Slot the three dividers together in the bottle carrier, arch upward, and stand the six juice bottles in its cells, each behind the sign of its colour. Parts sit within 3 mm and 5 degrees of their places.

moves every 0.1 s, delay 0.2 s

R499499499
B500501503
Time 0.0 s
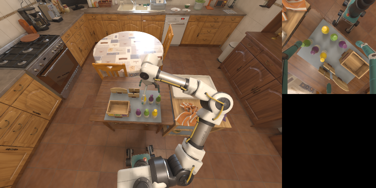C557 R514656350500600500401500490175t500404700i583548700m417548700e587598296

B500504511
B500509523
B500514535
B499518546
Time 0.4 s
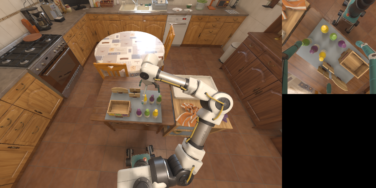C557 R513656350499600500401499490175t500404700i583548700m417548700e587598296

B499521556
B499524564
B499526571
B498528576
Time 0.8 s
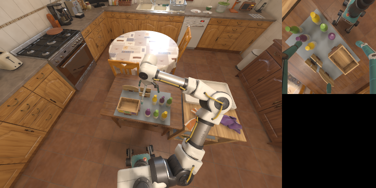C557 R512656350500600500401500490175t500404700i583548700m417548700e588598295

B497530580
B497531582
B498531582
B498530580
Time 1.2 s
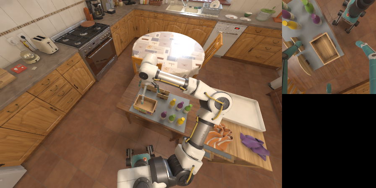C557 R513656350500600500401500490175t500404700i583548700m417548700e589598294

B498528577
B498526571
B499524564
B499521556
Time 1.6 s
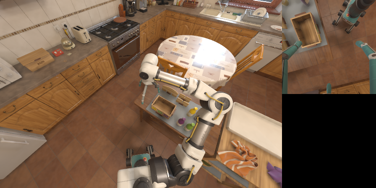C557 R514656350500600500401500490175t500404700i583548700m417548700e591598294

B499517546
B499513535
B500509524
B500504512
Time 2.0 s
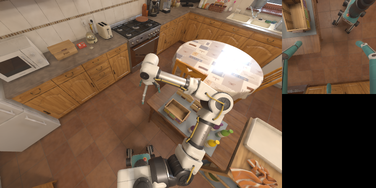C557 R515656350500600500401500490175t500404700i583548700m417548700e589598296

hold
hold
hold
hold
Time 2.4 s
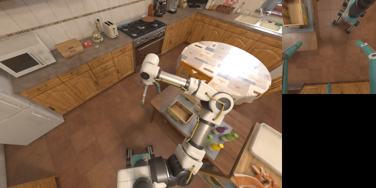C557 R515656350500600500401500490175t500404700i583548700m417548700e589598296

hold
hold
hold
hold
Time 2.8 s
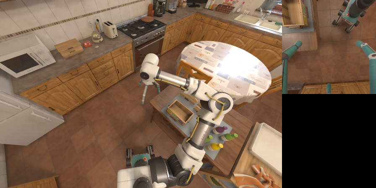C557 R514656350500600500401500490175t500404700i583548700m417548700e587598296

hold
R508502499500499500500t500504500i497498500m503498500
R519506499500498500500t500509500i492495500m508495500
R535512499500496500500t500512500i490494500m510494500
R548517499500495500500t500511500i490495500m510495500e541520489
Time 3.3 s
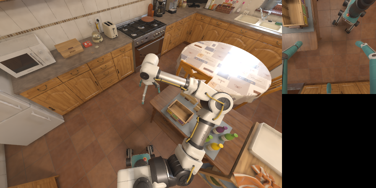C557 R514656350500600500401500490175t500405700i583548700m417548700e587598296

R558521499500494500500t500511500i490495500m510495500e547523485
R564524499500493500500t500511500i490495500m510495500
R567525499500492500500t500511500i491494500m509494500
R569527499500492499500t500511500i491494500m509494500
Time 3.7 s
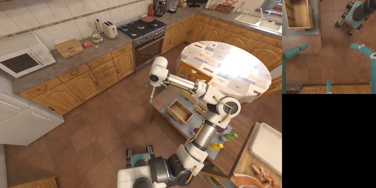C557 R527661350500600500401500485147t500420700i569540700m431540700e598603293

R570527500500492499500t500511500i491494500m509494500e547534476
R570527499500492499500t500511500i490495500m510495500e544535475
R569526499500492499500t500511500i490495500m510495500e541534473
R569526499500492499500t500511500i490494500m510494500e538535473
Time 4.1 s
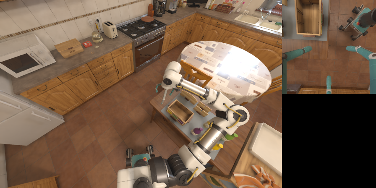C557 R550670350499600500403499476115t500437700i556532700m444532700e613613287

R569526500500492499500t500511500i490494500m510494500e535535472
R570527500500492499500t500512500i490494500m510494500e532535472
R570527499500492500500t500512500i490494500m510494500e529534472
R569526499500493500500t500512500i490494500m510494500
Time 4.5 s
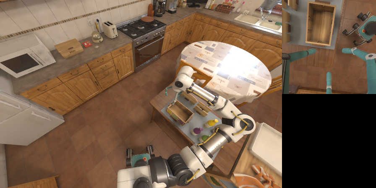C557 R572678350500600500405499468086t500451700i543525700m457525700e624623279

R569526499500493499500t500512500i489494500m511494500
R569526499501492499500t500513500i489494500m511494500
R570527499501492499500t500512500i489494500m511494500
R570526500501492499500t500506500i495497500m505497500
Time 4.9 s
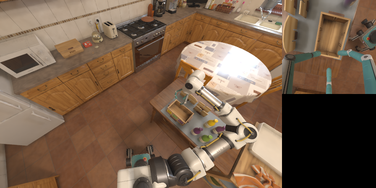C557 R593687350499600500408499460056t500467700i530517700m470517700e632633270

R570526499500492499500t500503500i495497500m505497500
R570526500500492499500t500505498i494496498m506496498
R570526499500492499500t500501500i498499500m502499500
R570526499501493499500
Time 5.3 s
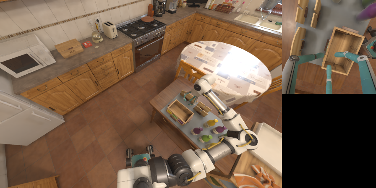C557 R615695349499600500412499452036t500476700i522513700m478513700e637642263

R570526499501493499500e504511490
R570526499501492499500t500499500e502507494
R570526499500492499500e501504498
R569526499500492499500e499502503
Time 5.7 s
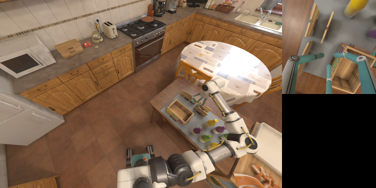C557 R633703349499600500416499446033t500477700i520512700m480512700e639648258

R565524499500493499500
R558521499501494499500
R545516499501495499500
R533511499501496499500
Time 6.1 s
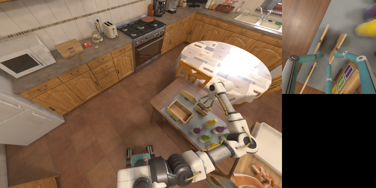C557 R657712349499600499421499439034t500477700i520512700m480512700e639649258

R519506499
R509502499
hold
hold
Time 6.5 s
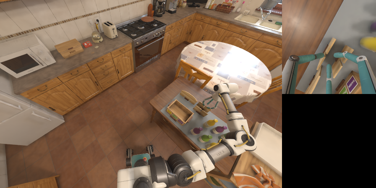C557 R667716349499600500423499436034t500477700i520512700m480512700e638649260

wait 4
R497497497
hold
hold
R498497497
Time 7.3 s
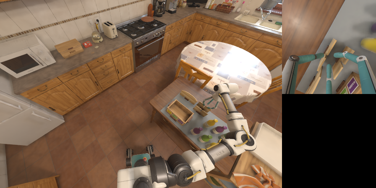C557 R668717349500600500424500435034t500477700i520512700m480512700e638649260

hold
R499498498
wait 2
R499499501
R500499504
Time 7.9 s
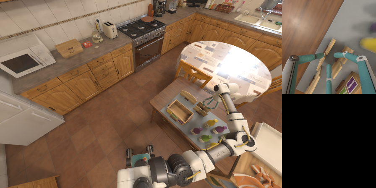C557 R668716349500600500424500436034t500477700i520512700m480512700e638649260

R501502505
R500506504
R500514502
R499523499
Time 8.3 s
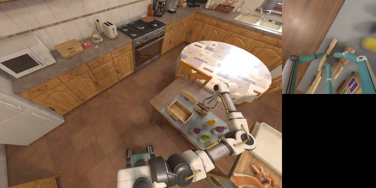C557 R668717350500600500424500436034t500477700i520512700m480512700e638648261

R499531498
R499535498
R499533498
R499526498t500501500i499499500m501499500
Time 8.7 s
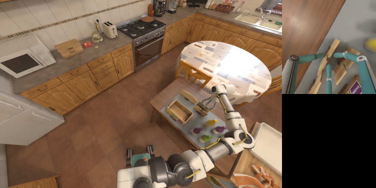C557 R668724350500600500424500435034t500477700i520512700m480512700e638649262

R499517498t500506500i494497500m506497500
R499509498t500512500i489494500m511494500
Rt500512500i489494500m511494500
Rt500505499i493496498m507496498
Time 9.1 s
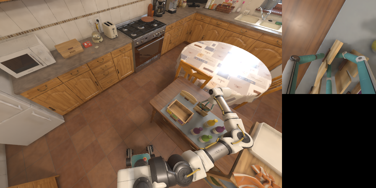C557 R668732350500600500424500436030t500478700i519511700m481511700e638651262

Rt500514495i482489492m518489492
Rt500503499i497498499m503498499
Rt500508498i495496499m505496499
Rt500515495i487491495m512491495
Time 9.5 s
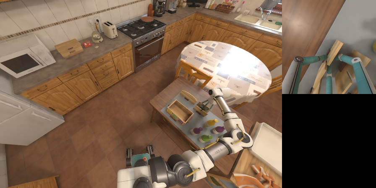C557 R668733350500600500424500436002t500489699i505504697m495504697e638652262

Rt500518493i483487491m517487491
R498495499t500515495i486489493m514489493
R498489499t500512496i490490495m511490495
R497478499t500510497i492492496m508492496
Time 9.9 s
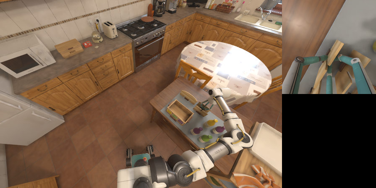C557 R668733350500600500424500436001t500491699i504504698m496504698e638652262

R496465498500501500500t500510497i493492497m507492497
R492451498500504500500t500509497i495493497m506493497
R487440497500507500500t500508497i496494497m504494497
R479438497500512500500t500516494i484490492m516490492
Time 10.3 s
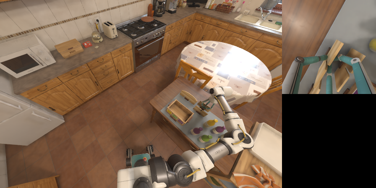C557 R668727350500600500423500436002t500490699i505504698m495504698e638651262

R473442496499516500500t500525489i473483485m527483485
R467456495499519500500t500528487i470481482m530481482
R462473495499522500500i470481482m530481482
R458488494500524500500
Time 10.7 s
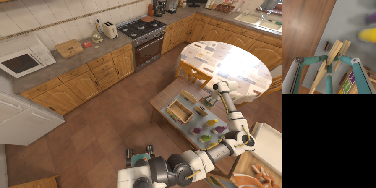C557 R662709350500600500416500446001t500491698i504504698m496504698e638649260

R457496494500525500500
R456500494500526500500
R456501494500526500500
R456501494500526500500
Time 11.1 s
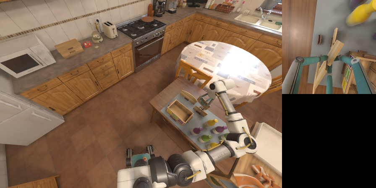C557 R652705349500600500406500465000t500492698i504504698m496504698e639649258

R456501494500526500500
R456501494500526501500
R456501495500526501500
R456501495500526501500
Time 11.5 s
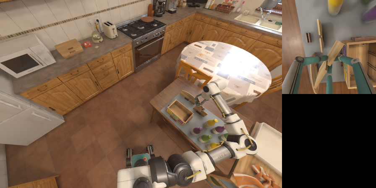C557 R637706348501600500400501495000t500492698i504504698m496504698e639650257

R456501495500526501500
R456501494500526500500
R456501494500526500500
R456501494500526500500
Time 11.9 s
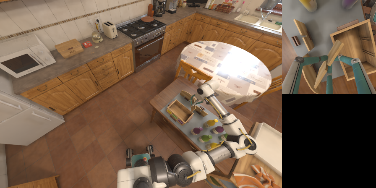C557 R624707347500600500403500522000t500492698i504504698m496504698e639650257

R456501494500526501500
R457501495500526501500
R457501495500526501500
R459501495500525500500
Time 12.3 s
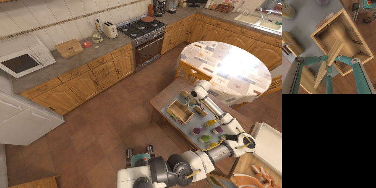C557 R611708346501600500412500548000t500492698i504504698m496504698e639649259

R461501495500523500500
R467500495500519500500
R475500496500514501500
R484499497500510501500
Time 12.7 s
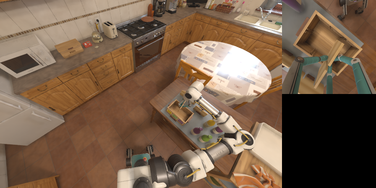C557 R599708345501600500428500569000t500492698i504504698m496504698e638648262

R491499498
hold
hold
hold
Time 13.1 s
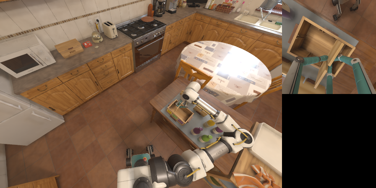C557 R594709345500600500435500576000t500492698i504504698m496504698e637648264

hold
hold
hold
R500499499
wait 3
R498500499501500499500
R498502500501500498500
R498506499
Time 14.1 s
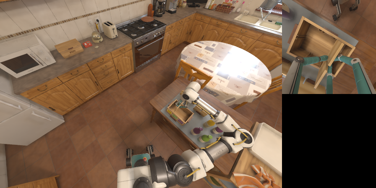C557 R594709345500600500436500577000t500492698i504504698m496504698e637648264

R499510499
R499514499
R499518499
R499524499
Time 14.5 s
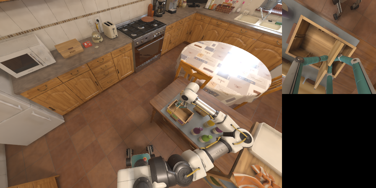C557 R594711345501600501436500577000t500492698i504504698m496504698e637648265

R499530499
R501537499
R500539499
R500535499
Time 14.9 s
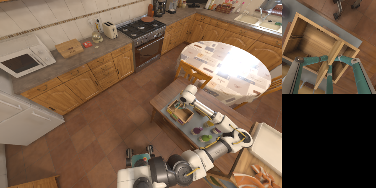C557 R594718346501600501436500577000t500492698i504505698m497505697e638650265

R500530499
R500523499
R500517499
R500511498
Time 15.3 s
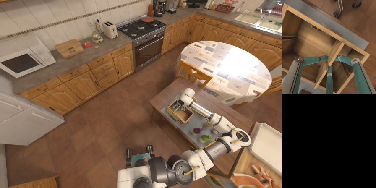C557 R594729346501600500436501577000t500492698i504505698m497505697e638652265

hold
hold
Rt500526489
hold
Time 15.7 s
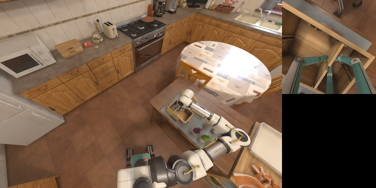C557 R594732346501600501436500577000t500492698i504505698m497505697e638653265

hold
R499502499t500513495i484490493m516490493
Rt500500499i500500501m500500501
R499501499t500499500i501500500m499500500
Rt500499500i501501500m499501500
R499498498t500499500i501500499m499500499
R499495498t500498500i502501499m498501499
R499486498t500490500i509504500m490504500
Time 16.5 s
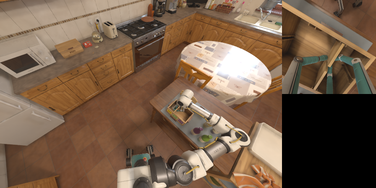C557 R594732345501600500436500577005t500489698i506506698m495506698e638653264

R499476499t500490501i512504501m488504501
R499461499t500494501i509503501m491503501
R500450499t500499501i504501501m496501501e500489500
R504442499500497500500e501487499
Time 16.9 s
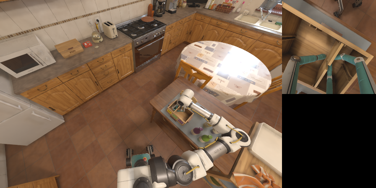C557 R594730345501600501436500577022t500481698i513510698m486510698e638653264

R509442498500492500500t500497501i503501501m497501501
R517457497500486500500
R525475496499481500500
R531491495499477500500t500499500
